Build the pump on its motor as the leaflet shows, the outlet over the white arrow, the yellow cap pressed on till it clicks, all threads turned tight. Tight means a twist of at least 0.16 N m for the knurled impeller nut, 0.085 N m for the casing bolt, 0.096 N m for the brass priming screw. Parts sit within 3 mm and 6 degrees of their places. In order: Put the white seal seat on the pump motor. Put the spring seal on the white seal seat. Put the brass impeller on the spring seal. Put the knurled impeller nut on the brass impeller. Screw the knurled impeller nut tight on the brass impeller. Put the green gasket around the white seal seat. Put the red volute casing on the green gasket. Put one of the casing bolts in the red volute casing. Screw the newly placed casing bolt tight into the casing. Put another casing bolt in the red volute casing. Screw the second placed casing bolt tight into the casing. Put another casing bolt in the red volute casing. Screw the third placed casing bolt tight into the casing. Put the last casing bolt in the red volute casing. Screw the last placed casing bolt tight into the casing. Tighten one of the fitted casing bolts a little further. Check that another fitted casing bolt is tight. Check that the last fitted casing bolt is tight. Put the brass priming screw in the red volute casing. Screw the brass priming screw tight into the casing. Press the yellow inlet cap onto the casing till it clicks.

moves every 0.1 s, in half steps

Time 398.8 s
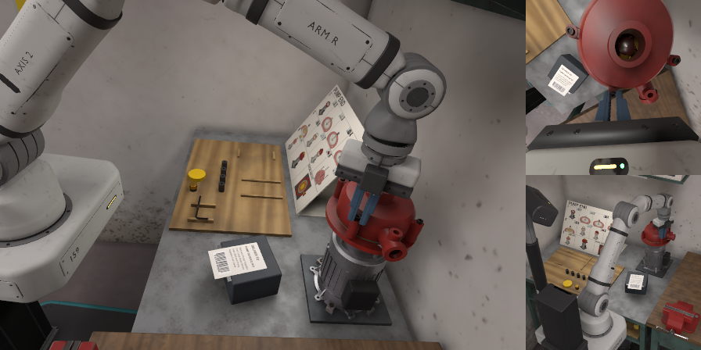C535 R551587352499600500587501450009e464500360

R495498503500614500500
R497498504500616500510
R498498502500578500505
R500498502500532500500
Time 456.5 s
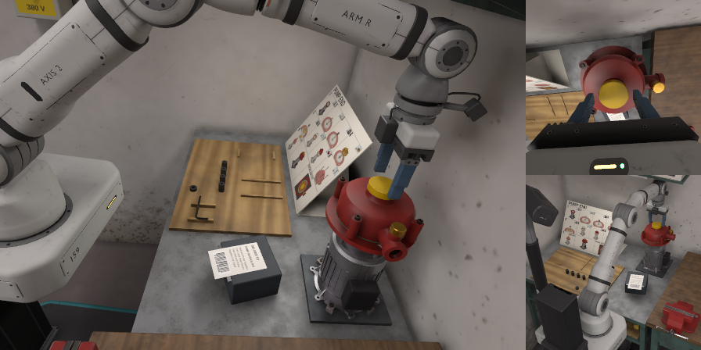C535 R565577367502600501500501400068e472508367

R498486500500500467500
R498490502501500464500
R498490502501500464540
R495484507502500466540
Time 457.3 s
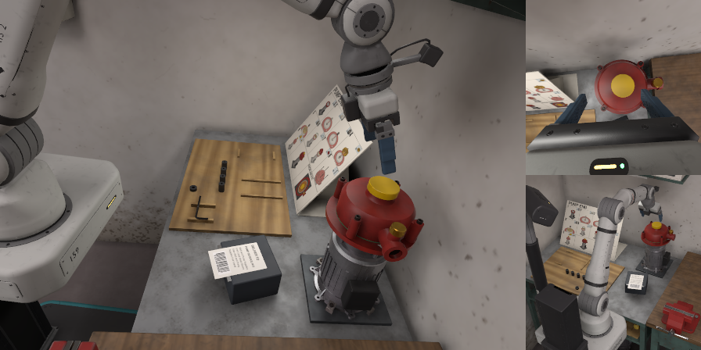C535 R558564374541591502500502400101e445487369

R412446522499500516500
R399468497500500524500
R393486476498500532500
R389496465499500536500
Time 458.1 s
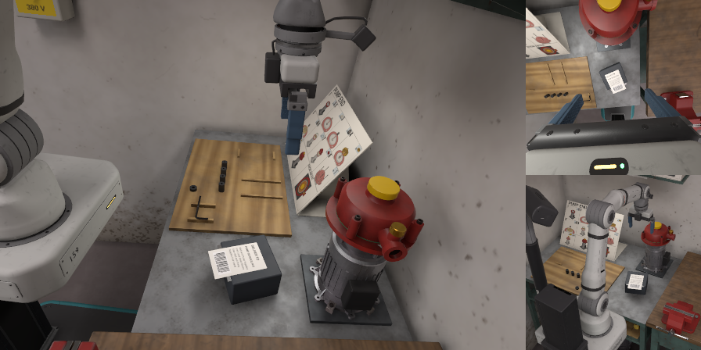C535 R516560368503600501500501400110e425479367

R481538492
R496524497499500504500
hold
hold
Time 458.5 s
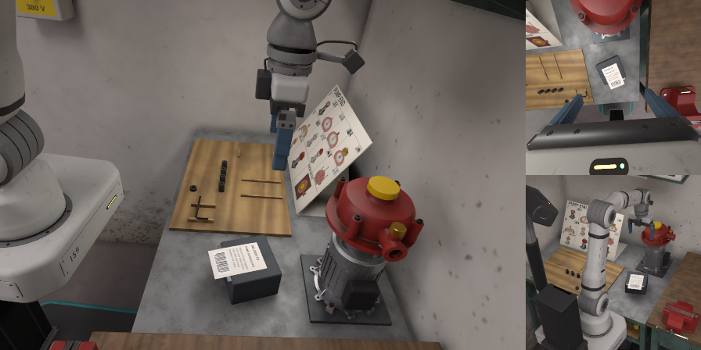C535 R513565367499600500500500400110e426479366

hold
hold
hold
hold
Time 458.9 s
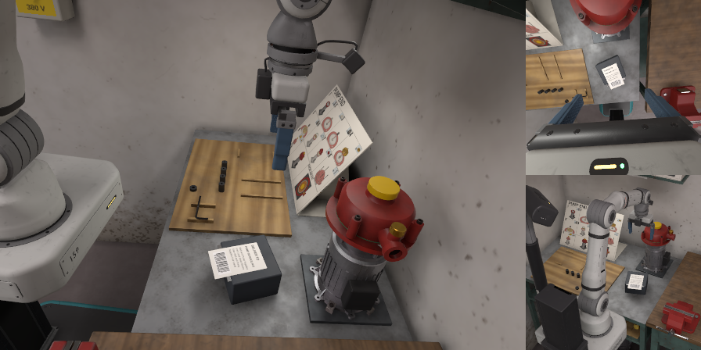C535 R513565367499600500500500400110e426479366

hold
hold
hold
hold
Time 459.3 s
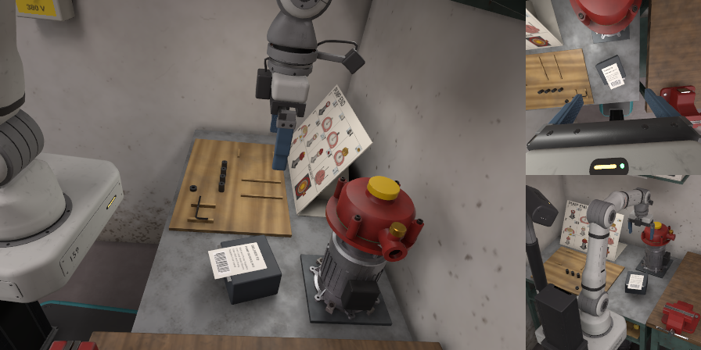C535 R513565367499600500500500400110e426479366

done
